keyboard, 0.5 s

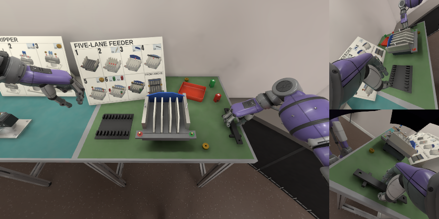R 316 483 322, 0 100 0, -100 0 7, 29, tips 15 26 125, 24 69 125, 6 69 125, -10 40 66. L -306 306 291, 0 100 0, -77 0 -64, 16, tips 15 -32 124, 24 -62 125, 6 -62 125, -10 -41 65. Base. Head 0 50. Camera 503, 0 76 64, 100 0 0

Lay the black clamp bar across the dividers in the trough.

R> x24 thumb 0 1 -1 index 0 -5 1 middle 1 -1 0
